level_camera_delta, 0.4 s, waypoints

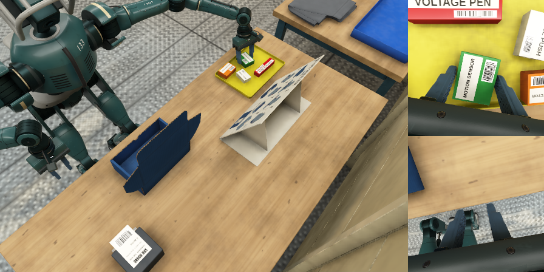R -444 952 440, 11 99 -9, -65 0 -76, 35. L 229 1067 1096, 15 96 -22, -83 1 -55, 62. Base. Camera 1873, 2 85 52, 100 -3 0

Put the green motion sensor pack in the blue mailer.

R500500500 L500500500500500500491 B500500500
